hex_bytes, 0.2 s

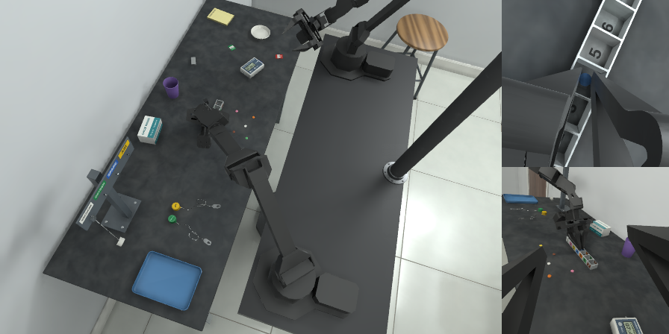R 187 833 936, -78 8 -62, -58 -45 68, 66. L -92 1048 740, 7 86 51, 99 -2 -10, 9. Camera 1073, 5 89 45, 100 -6 0

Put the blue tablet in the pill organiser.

8008008008008008000007FC7F7829800800800E48
